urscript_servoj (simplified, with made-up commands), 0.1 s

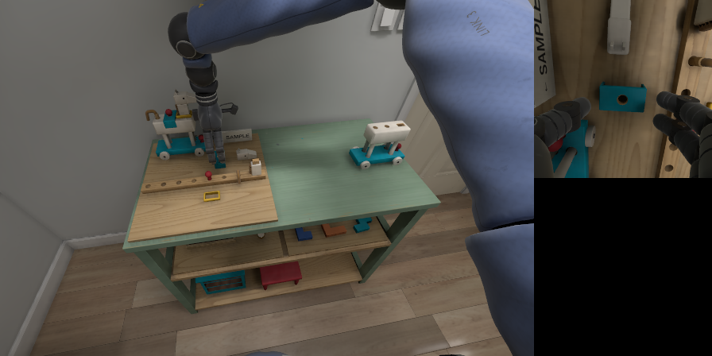R joints 111 3 -113 89 -69 21 -13, 759 157 75, 0 0 -100, -99 -15 0, 79, tips 0 -51 177, 15 50 178, -15 50 178. Torso joints 534. Camera 137 -3 590, 68 -1 -73, -2 -100 0
servoj([1.9295, 0.0489, -1.9730, 1.5495, -1.1960, 0.3659, -0.2236])
rq_move(123)
set_thumb([0.000, -0.051, 0.177])
set_index([0.015, 0.050, 0.178])
set_middle([-0.015, 0.050, 0.178])
set_torso([0.534])

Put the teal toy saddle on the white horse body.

servoj([1.9153, 0.0483, -1.9793, 1.5473, -1.1887, 0.3529, -0.2247])
rq_move(122)
set_thumb([0.000, -0.052, 0.177])
set_index([0.015, 0.051, 0.178])
